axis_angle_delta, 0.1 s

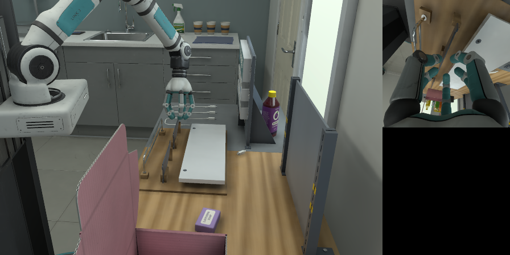R 492 248 114, -7 -34 -94, 69 -70 20, 38, tips 0 -27 147, 25 -8 147, 16 22 147, -15 22 147, -26 -8 147. Base. Camera 406 -1040 628, 10 91 -40, 99 -11 0

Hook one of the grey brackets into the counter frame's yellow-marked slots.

position: -0.1 -0.5 -1.5; gripper: 3.8; thumb: 0.0 0.0 0.0; index: 0.1 0.0 0.0; middle: 0.0 0.0 0.0; ring: 0.0 0.0 0.0; little: 0.0 0.0 0.0
